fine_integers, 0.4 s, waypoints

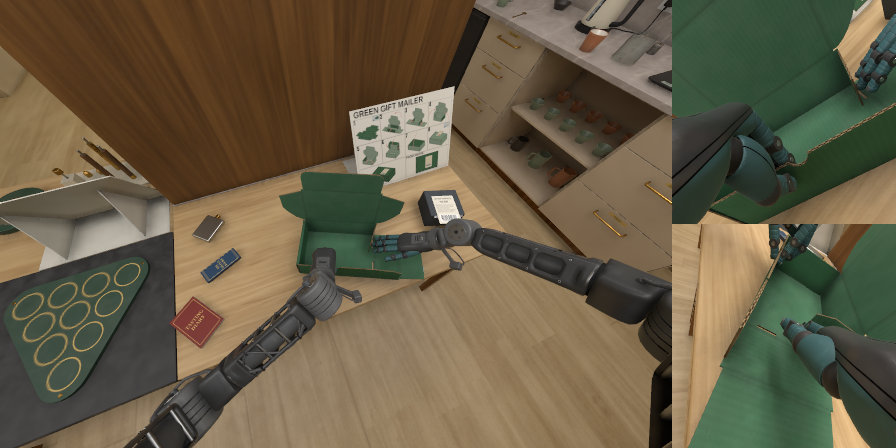R 508 -226 796, -1 -1 -100, 25 97 -1, 29, tips 55 104 74, 28 144 96, 3 152 103, -17 145 97. L 455 20 843, 11 0 -99, -99 -2 -11, 0, tips 15 -37 123, 25 -48 125, 6 -50 125, -10 -43 55. Base. Head 0 60. Camera 227 0 1505, 50 0 -87, 0 -100 0
50768,-22629,79572,-4008,-31061,109,2912,5508,10395,7445,2790,14382,9577,330,15232,10295,-1728,14536,9712,45474,2020,84302,-21806,21474,-1214,0,1473,-3749,12336,2455,-4825,12510,625,-4999,12474,-1038,-4346,5545,0,0,0,-2,10472

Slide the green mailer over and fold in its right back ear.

51744,-17709,79163,-3948,-31058,86,2959,5518,10375,7474,2671,14375,9669,522,15340,10185,-1723,14534,9715,45376,2123,83729,-21812,21486,-1129,49,1882,-6797,10839,1882,-3287,11760,515,-3638,11603,-1036,-4306,5544,-7,0,0,-16,10470
